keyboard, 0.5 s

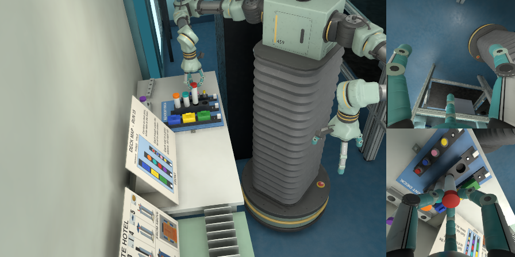R -101 956 1359, 0 100 -5, 41 -5 -91, 29, tips 0 -22 146, 20 11 146, -19 11 146. L 389 864 776, 0 100 0, -76 0 65, 142, tips 0 82 147, 71 -41 147, -71 -41 147. Base. Camera 1136, -7 67 74, 99 11 0

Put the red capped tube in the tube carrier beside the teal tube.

R> f9 l1 x15
